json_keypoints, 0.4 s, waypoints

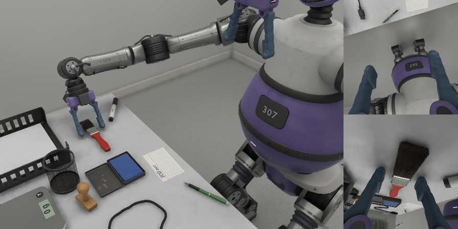R 630 -369 19, 0 47 -88, -100 0 0, 60. L 375 35 404, 0 0 -100, 0 -100 0, 100. Camera 910 467 697, -48 -64 -60, -80 59 1
{"right": {"points": [630.6, -424.7, 124.9, 670.2, -368.4, 18.7, 590.2, -368.7, 18.9]}, "left": {"points": [375.1, 35.1, 524.1, 375.1, -25.0, 404.1, 375.1, 95.0, 404.1]}}

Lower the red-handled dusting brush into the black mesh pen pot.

{"right": {"points": [630.0, -425.3, 125.1, 645.2, -368.5, 19.4, 615.0, -368.6, 19.4]}}
